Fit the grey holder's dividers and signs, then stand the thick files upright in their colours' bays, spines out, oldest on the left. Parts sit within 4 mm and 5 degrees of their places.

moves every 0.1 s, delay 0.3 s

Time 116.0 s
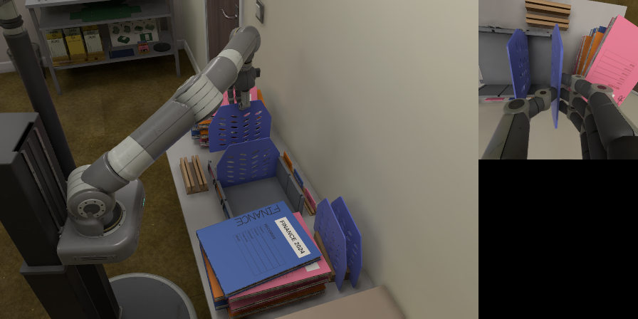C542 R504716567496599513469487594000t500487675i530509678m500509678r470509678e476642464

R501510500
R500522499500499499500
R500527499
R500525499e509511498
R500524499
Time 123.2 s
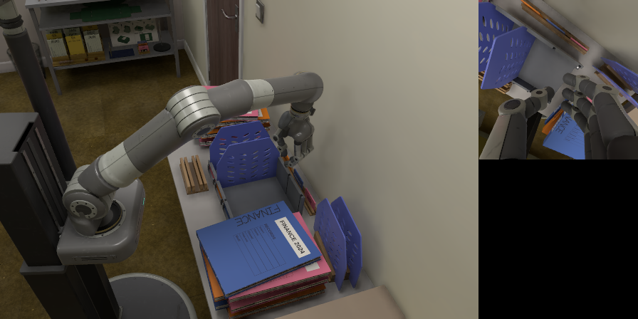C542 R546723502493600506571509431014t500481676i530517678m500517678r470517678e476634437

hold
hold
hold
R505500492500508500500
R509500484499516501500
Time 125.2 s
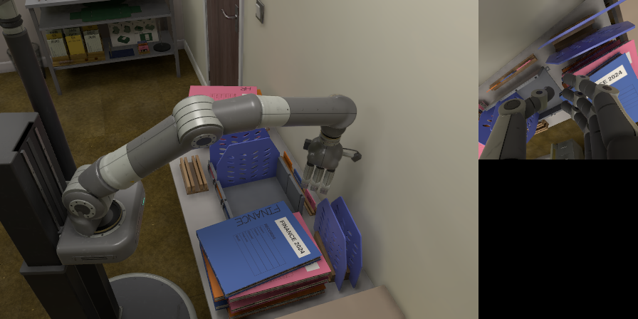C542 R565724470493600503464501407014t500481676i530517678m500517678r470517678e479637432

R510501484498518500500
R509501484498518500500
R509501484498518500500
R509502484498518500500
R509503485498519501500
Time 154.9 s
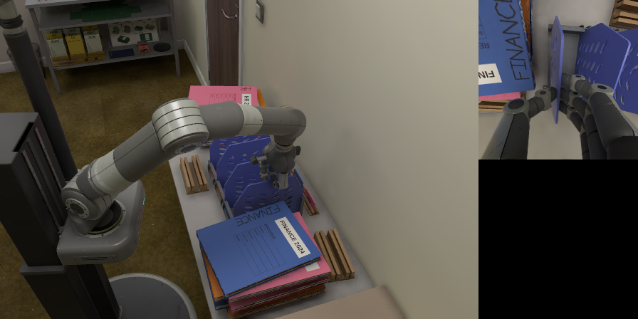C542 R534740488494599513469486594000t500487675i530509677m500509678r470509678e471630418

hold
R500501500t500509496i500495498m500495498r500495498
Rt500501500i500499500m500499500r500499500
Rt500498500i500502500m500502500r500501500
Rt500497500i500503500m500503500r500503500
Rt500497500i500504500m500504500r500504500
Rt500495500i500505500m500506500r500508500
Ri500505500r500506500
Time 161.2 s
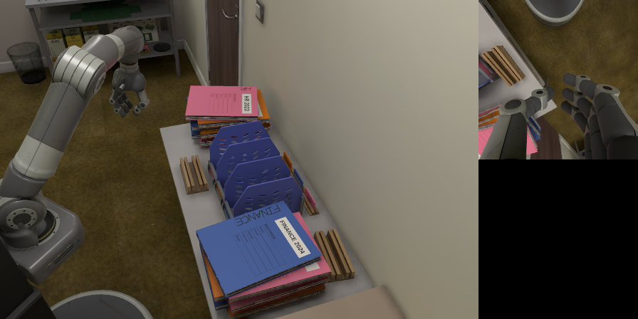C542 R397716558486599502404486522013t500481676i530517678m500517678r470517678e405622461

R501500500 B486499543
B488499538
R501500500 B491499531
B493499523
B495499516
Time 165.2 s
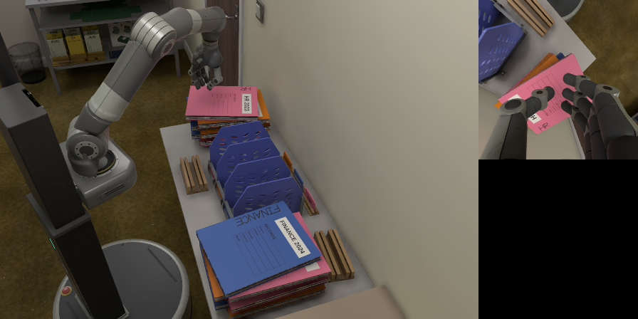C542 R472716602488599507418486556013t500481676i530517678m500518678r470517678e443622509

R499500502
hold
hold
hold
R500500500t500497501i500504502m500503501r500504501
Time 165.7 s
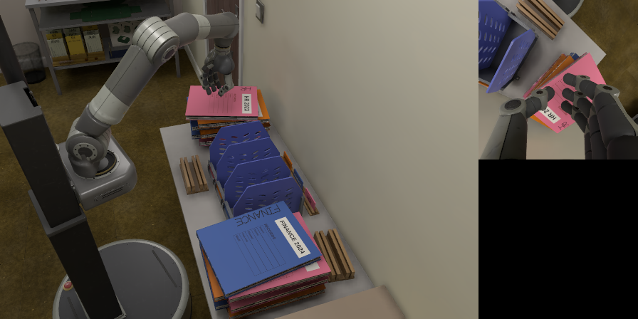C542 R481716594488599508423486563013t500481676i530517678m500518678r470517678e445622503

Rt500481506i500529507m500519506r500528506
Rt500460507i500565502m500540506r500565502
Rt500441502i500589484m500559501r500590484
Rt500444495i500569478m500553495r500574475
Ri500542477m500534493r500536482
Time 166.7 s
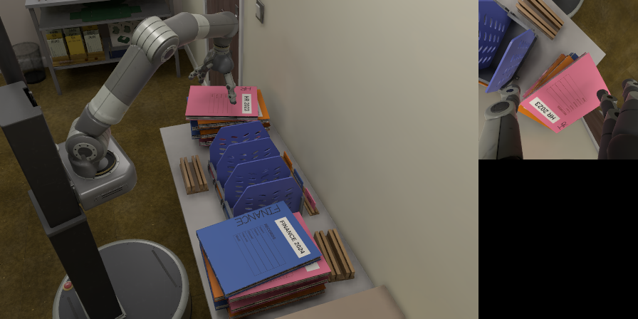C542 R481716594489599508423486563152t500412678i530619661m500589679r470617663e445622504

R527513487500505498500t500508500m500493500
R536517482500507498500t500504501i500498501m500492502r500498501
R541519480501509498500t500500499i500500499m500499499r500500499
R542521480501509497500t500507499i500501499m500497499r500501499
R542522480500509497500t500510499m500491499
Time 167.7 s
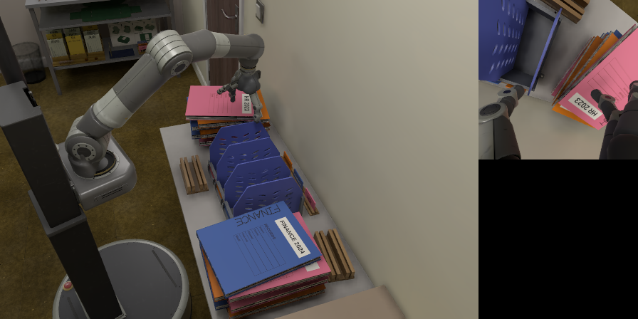C542 R511731581496599510438490578126t500424676i530625656m500573678r470625656e455631500

R541526484500508497500t500508500m500489500
R540528485500509496500t500508500m500495500
R539529488499510496500t500508500m500495500
R537531492499510496500t500501500i500499501m500493500r500499501
R534536495499509496500t500497500i500500501m500497500
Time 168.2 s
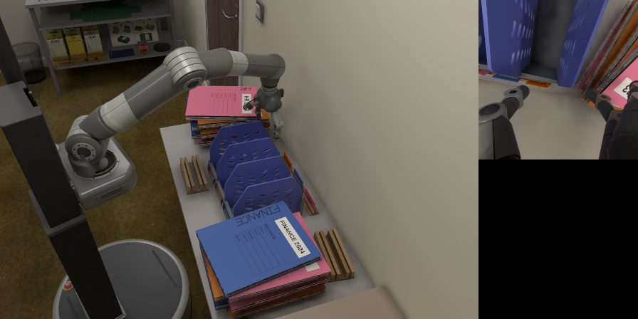C542 R534745571503599510452493587106t500433676i530625657m500562678r470625656e465643500

R526542498499508496500t500501499
R517540501499506497500m500501500
R507532502t500509500i500498502m500488500r500497503
R501522501500501498500t500503500i500501499m500501500r500501500
R499510500
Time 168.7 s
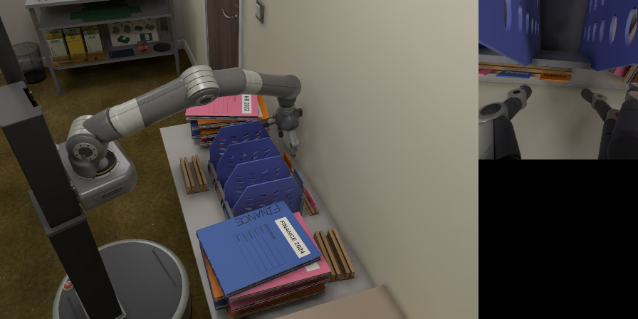C542 R554765567510599507468497595096t500436676i530625657m500556678r470624657e474660506

R499503500
R500500500
hold
hold
R500507499
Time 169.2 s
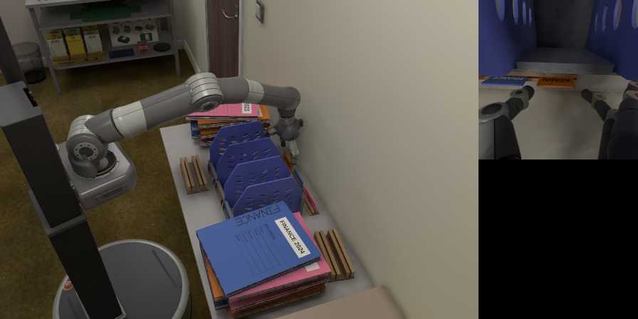C542 R556775567512599506471498596091t500441676i530623658m500556678r470624658e476666508

R500514497
R500516498
R500513499
R499508500
hold
hold
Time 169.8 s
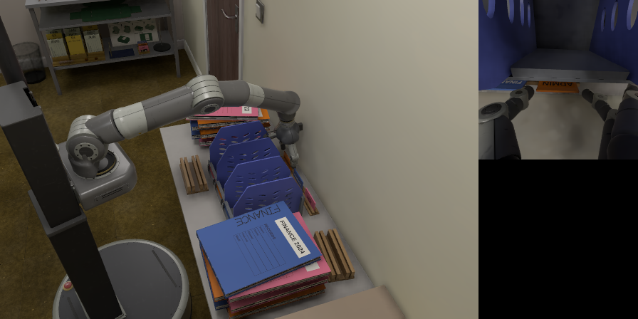C542 R556780566512599506471498596092t500441676i530623658m500556678r470624658e476669509

Rt500503500m500496500
Rm500495500
Rt500503500m500496500
Rt500503500
Ri500501499m500495500
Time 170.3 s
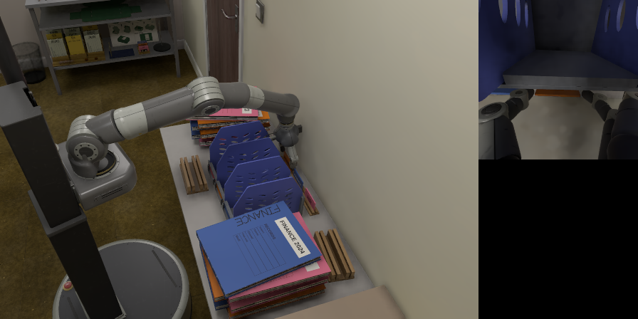C542 R556782566512599506471498596091t500442676i530623658m500556678r470624658e477670509

Rt500507500i500498502m500488499r500497502
Rt500511499i500493505m500483498r500493506
Rt500508500i500491507m500488499r500491507
Ri500491507m500491500r500493506
Rt500505500m500493500
Rt500504500i500501499m500495500r500500499
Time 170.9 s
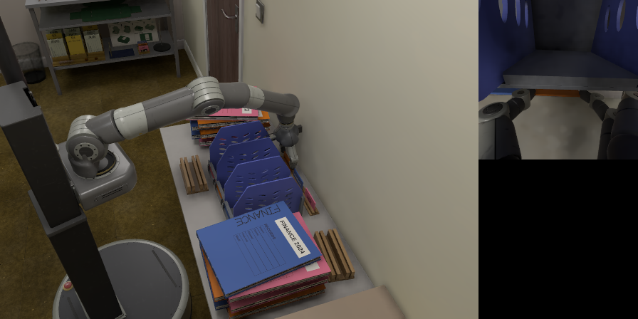C542 R556782566512599506470498596082t500445676i530620661m500550678r470618663e477670509

R500498500t500502500i500505497m500496500r500502498
R500490500i500507495m500497500r500501499
R500481500i500508494r500502499e498491495
R500478500t500502500i500506495m500497500r500504497
R500481500i500505496r500505496
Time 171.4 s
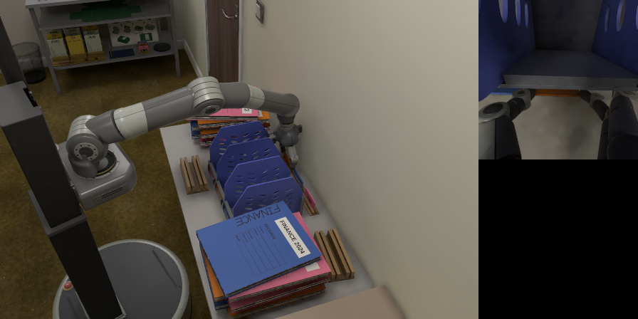C542 R556782566512599506470498596082t500445676i530610669m500551678r470611667e477670509

R500488500
R500495500m500496500
Rr500500501
Rr500499501
Ri500499500
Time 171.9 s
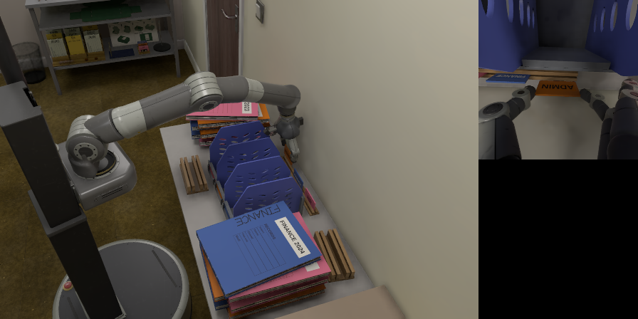C542 R556773567512599506470498595083t500445676i530618663m500552678r470616664e475665507

hold
R500498499
R499488499i500496503r500499501
R498475499
R493463497499500499500
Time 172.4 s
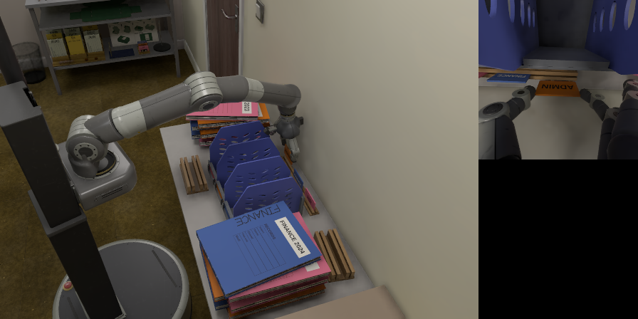C542 R556772567512599506470498596083t500445676i530618662m500552678r470616664e475665507

R487456494497499498500
R482453492496499497500t500503500r500501499
R479454491496499498500
R475457490497499499500
R472459488498500499500r500499500e474463486
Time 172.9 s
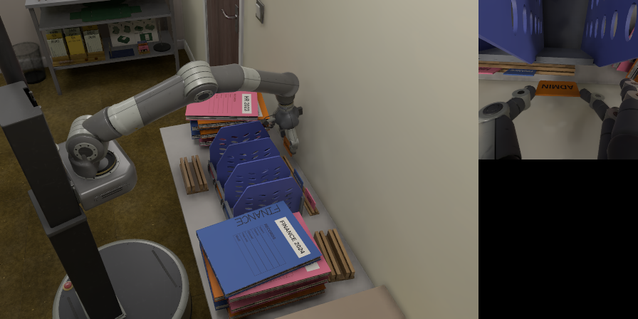C542 R553757565514599504470500595083t500445676i530615665m500552678r470615665e470653505

R469461486498500499500
R466464486498500499500
R463468485498500500500
R461472482498500500500
R459478480
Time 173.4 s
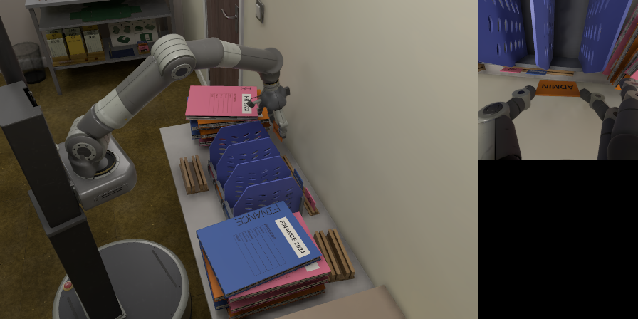C542 R539733559519598500469506595083t500445676i530614665m500552678r470614665e455630499

R456484480
R454491478
R454498477499500502500
R455506477499500503500
R457513478500501503500
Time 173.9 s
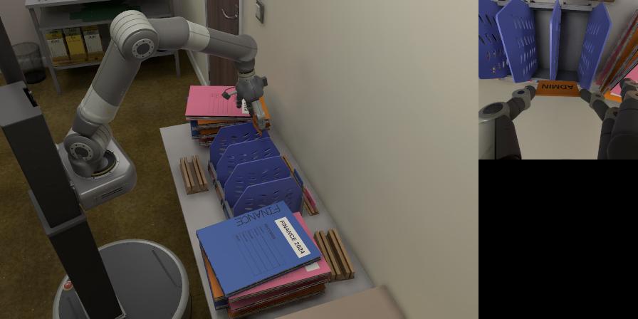C542 R517719548521598498469509595083t500445676i530614665m500552678r470614665e432612492

R461521477501501503500
R464527477502500502500
R470533477503500502500
R475537476503500501500
R481541475504499500500
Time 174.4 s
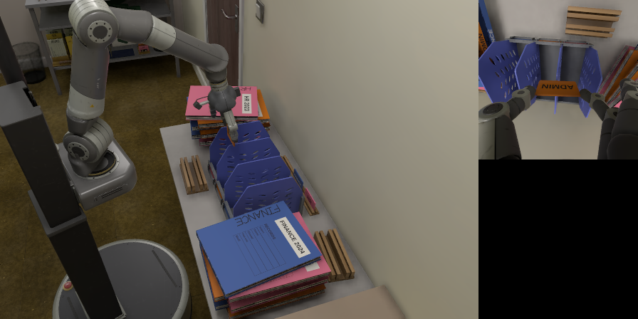C542 R492724535518598498469508595083t500445676i530614665m500552678r470614665e410604491

R486542475504499498500
R491544475504500497500e524507486
R494543477504501496500
R497534485504500496500
R499524493502500496500
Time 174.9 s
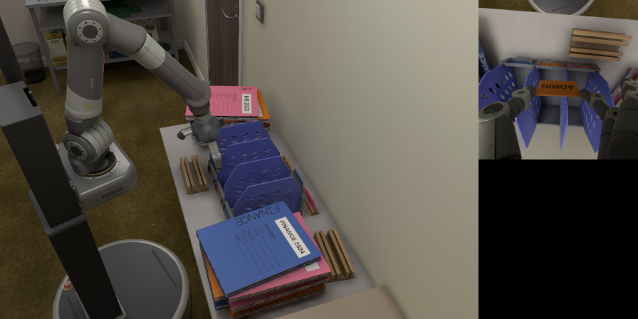C542 R480745522518598505468501595083t500445676i530614665m500552678r470614665e409603488

R501519496501501497500
R503515499501500498500
R505511500
R503506500
hold
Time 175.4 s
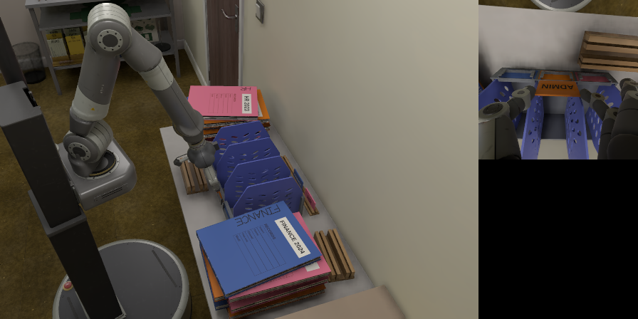C542 R478763515524596510469498595083t500445676i530614665m500552678r470614665e422608488

hold
hold
hold
R502503501500501499500
R504506501500501498500
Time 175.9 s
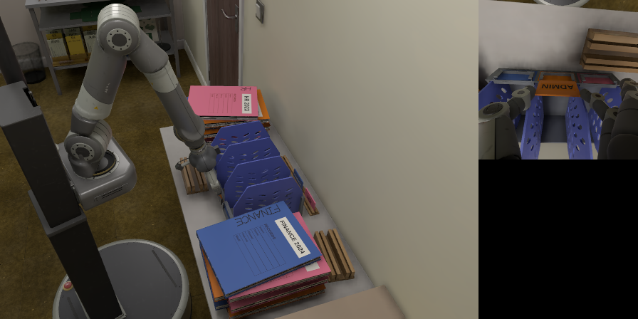C542 R480766515525596511469498595083t500445676i530614665m500552678r470614665e426609492

R504507501
R503505500500500499500
R502503500
R502502501
R502503501
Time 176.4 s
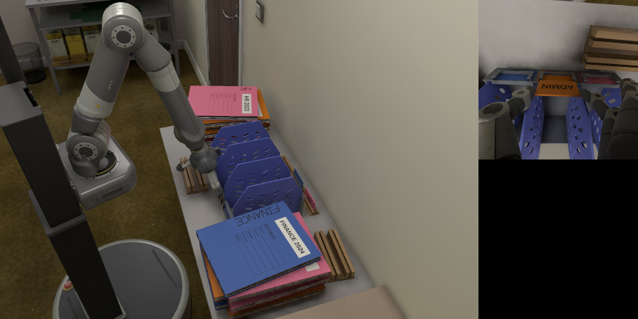C542 R481768515527596511469498595083t500445676i530614665m500552678r470614665e428610497

R501504500
R501505500
R500505500
R500506500
R500507500
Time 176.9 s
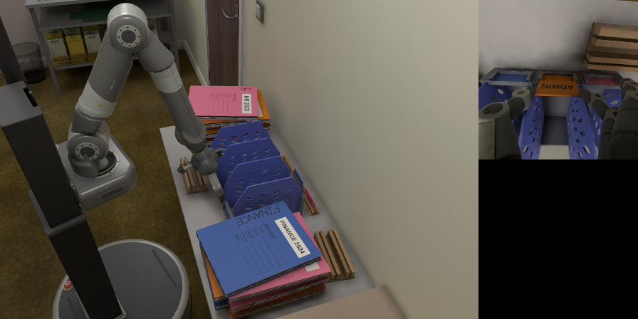C542 R482771515528596511469498595083t500445676i530614665m500552678r470614665e430612500

R501504499
R501501500
hold
hold
Rt500501500m500498500
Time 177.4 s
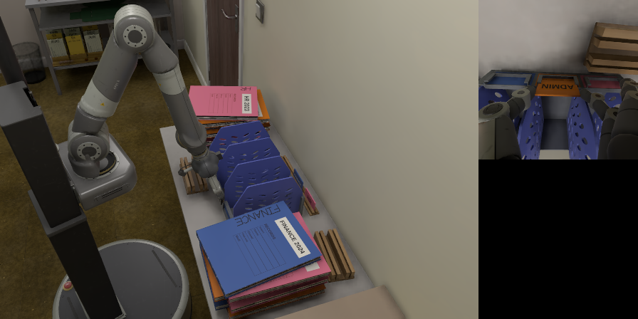C542 R482774515528596511469498595083t500445676i530614665m500552678r470614665e432614503

Rt500501500m500500501
Rt500498500m500502500
Rm500502500
R498499499t500498500
R495497499
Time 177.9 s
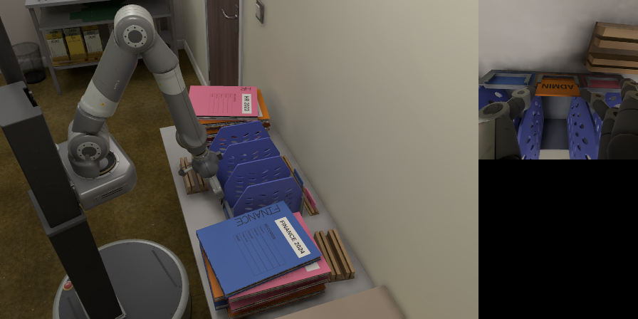C542 R482774515528595511469498595084t500445676i530614665m500552679r470614665e433614503

R495497499i500505497r500505497
Ri500507494r500507495
Ri500507494r500507494
Ri500505495m500501499r500505496
Ri500504497r500504497
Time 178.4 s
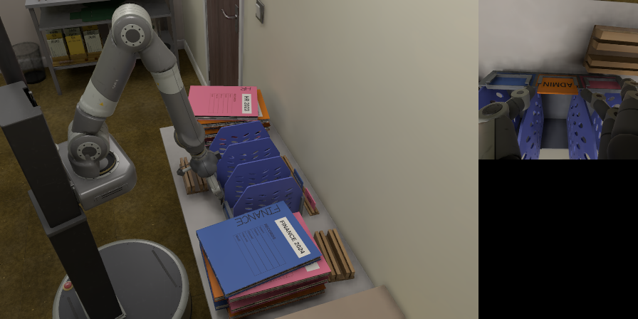C542 R481773515528595511469498595087t500443676i530616664m500554679r470616664e431613503

hold
R500498500i500501499
R500491500
R500485500
R499483500
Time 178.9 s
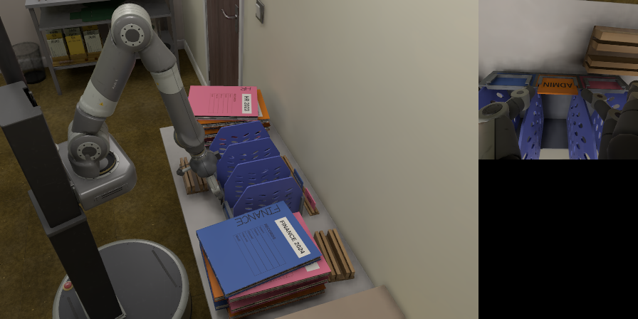C542 R481773515528595511469498595088t500443676i530625657m500555678r470625657e431613503

R500483500
R501483500
R501483500
R500483500
R500483500
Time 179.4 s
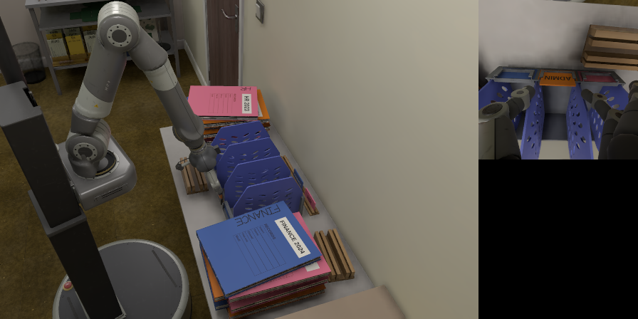C542 R481765515528595511469498595088t500443676i530624657m500555678r470625657e424609494

R500484500
R500482500
R500476500e473493499
R500472500e468492508
R500471501e466493516
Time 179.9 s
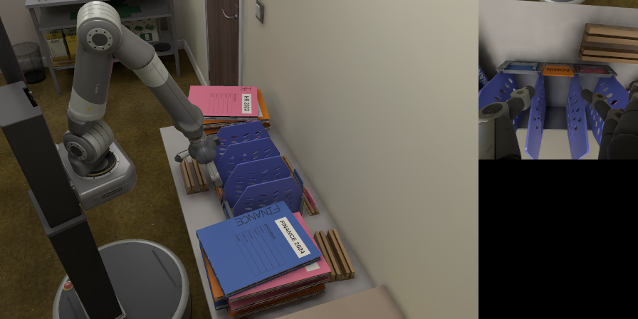C542 R481755515528595511469498595088t500443676i530624657m500555678r470625657e415605484

R502470500501500501500
R503467499502499501500
R507467499503498501500t500499500
R524475499507497500500
R542486497511497501500
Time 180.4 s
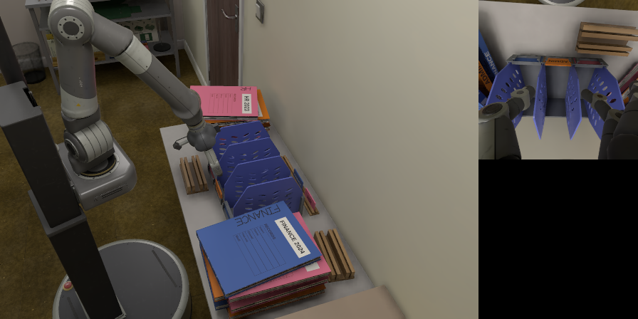C542 R481740515528596511470498595088t500443676i530624657m500555678r470625657e397601490

R552496497510497501500e551507455
R553503503507498500500t500499500m500501500e554512461
R551507509503500501500
R551510510500501502500
R551512512498501502500
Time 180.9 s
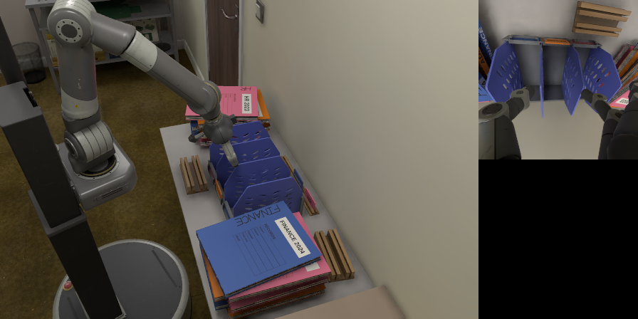C542 R497729514525593525465484592089t500443676i530624657m500555678r470625657e403602484

R550512514498502502500t500499500
R549511516497502502500
R549512517496502502500
R547515520496502502500
R544519522496502502500
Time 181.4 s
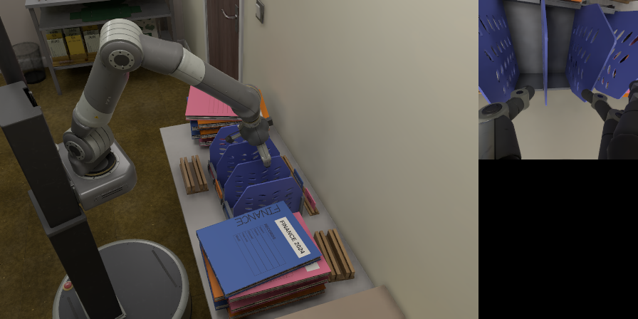C542 R525734520521594526467482593090t500442676i530624657m500556678r470625657e433614476

R540525523495501502500
R536531523494501502500
R532536522493501502500
R527540519493500501500
R521545513493499501500
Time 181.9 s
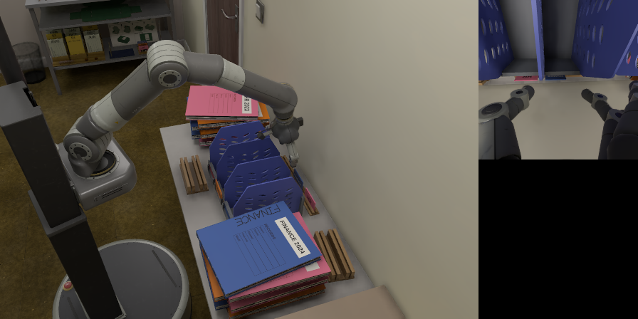C542 R550744531515597518470487595091t500442676i530624657m500556678r470625657e458632487

R516547507495499500500
R509539504497499499500
R502527501
R499514500500500499500
R499506500
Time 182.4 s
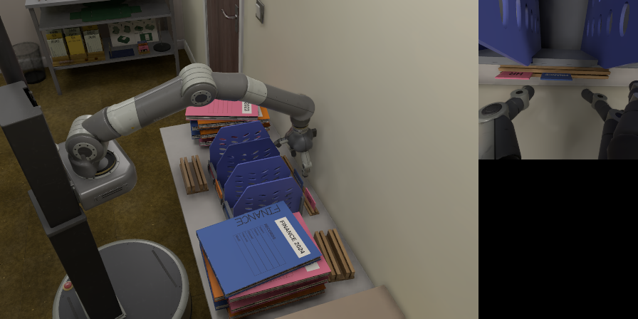C542 R564767539510599507471497596091t500442676i530624657m500556678r470625657e473657501

hold
R500499501
hold
hold
R500507500
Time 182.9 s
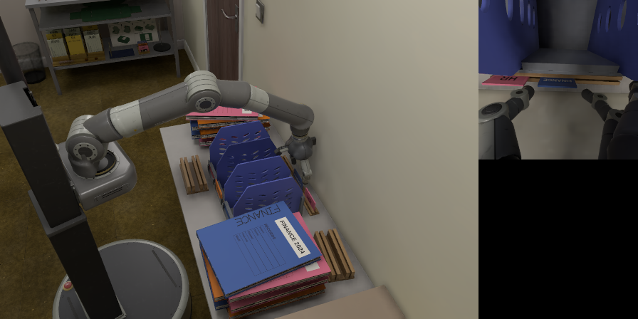C542 R564776539511599506470498595091t500442676i530624657m500556678r470625657e475662502

R499514499
R500516499
R500514500
R499508500
R500502500
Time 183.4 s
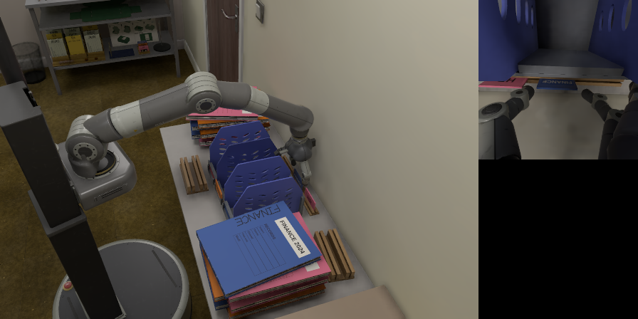C542 R564778539511599506470498595091t500442676i530624657m500556678r470625657e476663503

hold
Rt500504500m500496500
Rt500503500i500499501m500494500
Rt500510499i500496504m500484499r500497503
Rt500502500i500500501m500496500r500500499
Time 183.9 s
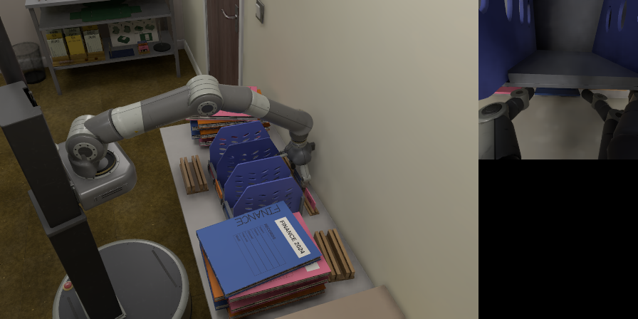C542 R564782539511599506470498595091t500442676i530624657m500556678r470625657e476666503

Rt500505500i500496503m500493500r500498502
Rt500506500i500493506m500492500r500492506
Rt500504500i500492507m500494500r500492506
Rt500504500m500495500r500492506
Rt500503500i500499500m500496500r500501500
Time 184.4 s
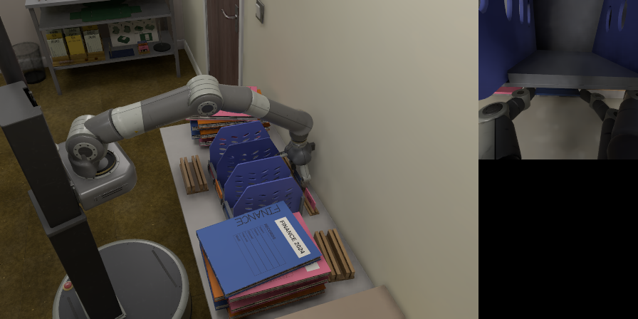C542 R564782539511599506470498595083t500444676i530622659m500551678r470623658e476666503

Ri500502498m500497500r500506496
Rt500502500i500502498m500498500r500507494
R500498500i500501499r500505496
R500490500i500501499r500502498
R500481500m500496500
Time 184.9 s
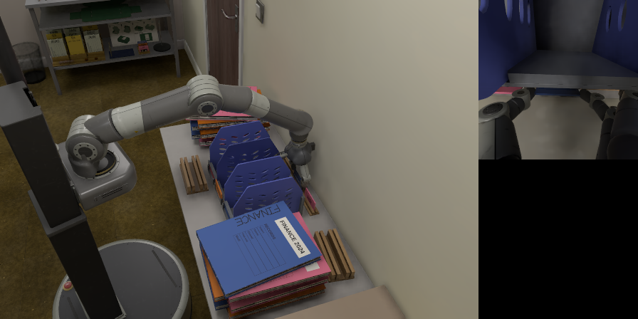C542 R564782539511599506470498595083t500445676i530614665m500551678r470613666e476666503

R499478500t500503500r500498501
R499481500i500499501
R501488500r500498502
R500495500
hold
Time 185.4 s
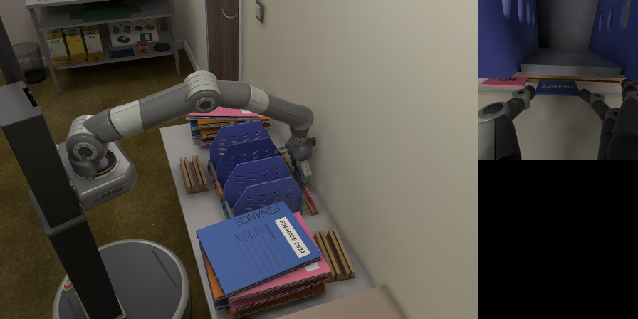C542 R564775539511599506470498595083t500445676i530616664m500551678r470617663e475661502

hold
Rr500501499
hold
R500498500
R500487500
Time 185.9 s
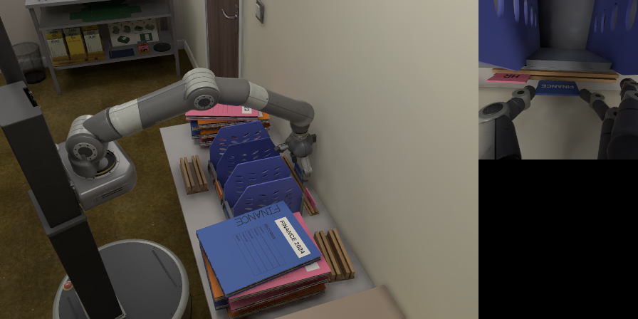C542 R564772539511599506470498595083t500445676i530615665m500551678r470615665e474660502

R498475499
R492464496500500499500
R486457493500499499500
R481453490
R478455489500499500500
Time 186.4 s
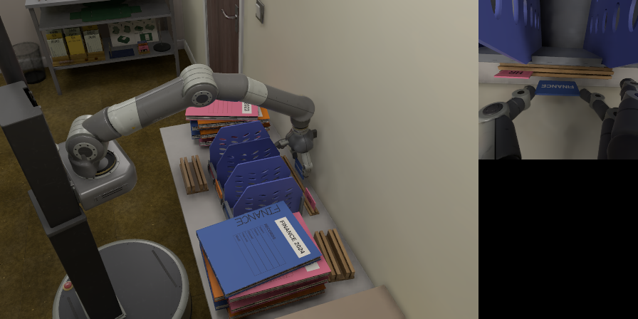C542 R564765539512599506470498595083t500445676i530615665m500551678r470616664e473656502

R476456488
R474457488500500500500
R471459487500499499500
R468462485
R465466481500500500500
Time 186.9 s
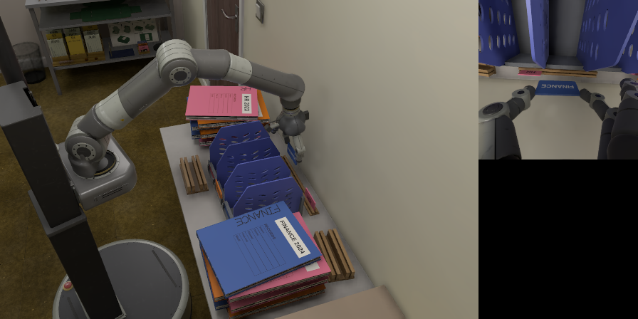C542 R552740533514599506469498595083t500445676i530615665m500551678r470616664e460635496

R463471479500500500500
R461477477
R459483475
R459491472500500501500
R458498470
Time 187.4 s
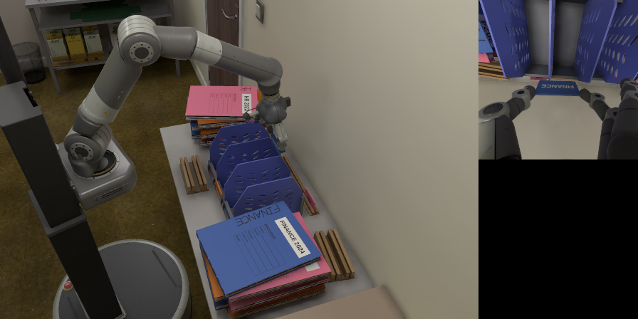C542 R533721523517598507468499595083t500445676i530615665m500551678r470616664e438616490

R458505470
R460512471
R462520472501500501500
R465526474
R469532476501500500500
